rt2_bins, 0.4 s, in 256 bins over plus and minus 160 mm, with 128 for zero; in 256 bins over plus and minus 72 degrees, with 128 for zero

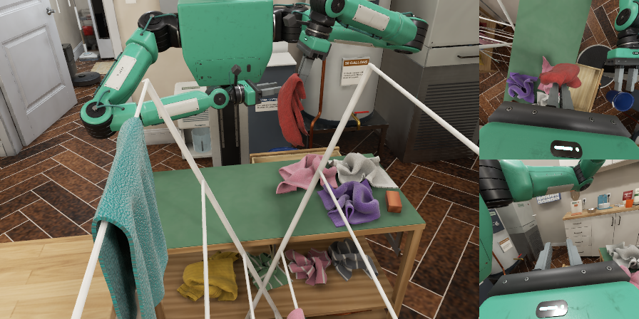R 279 148 1049, -21 98 0, 98 21 -1, 30. L 500 177 1155, 4 -30 -95, -100 -7 -2, 4. Base. Camera 1498 -81 1531, -85 7 -53, 10 99 -4

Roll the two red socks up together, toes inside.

0 128 128 128 128 128 128 185 161 85 105 139 130 128 255 128 128 128
